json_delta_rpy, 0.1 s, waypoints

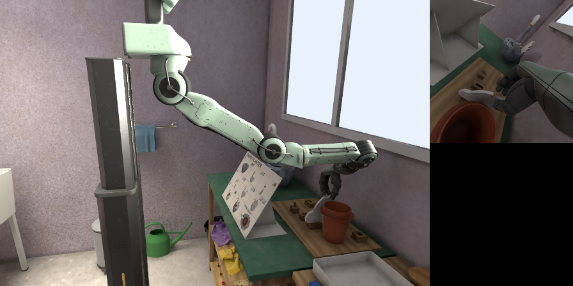R 734 -30 173, 0 3 -100, 3 100 3, 21, tips 19 36 148, 30 76 150, 8 77 149, -13 49 80. Base. Camera 35 -866 637, 21 95 -24, 98 -22 0

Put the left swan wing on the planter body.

{"arm": {"position": {"x": 0.7, "y": -1.1, "z": -22.4}, "rotation": {"roll": -0.1, "pitch": -0.2, "yaw": -0.1}, "grip": 0.11, "thumb": {"thumb_x": 0.4, "thumb_y": 4.3, "thumb_z": 0.6}, "index": {"index_x": 0.0, "index_y": -4.8, "index_z": 0.5}, "middle": {"middle_x": 0.0, "middle_y": -5.0, "middle_z": 0.5}, "ring": {"ring_x": 0.0, "ring_y": 0.0, "ring_z": -0.1}}}
